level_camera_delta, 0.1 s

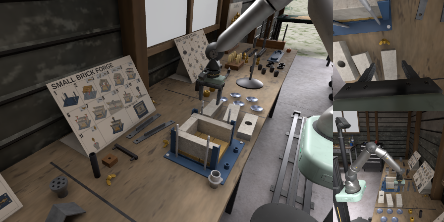R 199 457 857, 1 100 1, -83 0 55, 75. Base. Camera 556, 0 52 86, 100 0 0

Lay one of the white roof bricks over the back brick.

R521508533500500500500
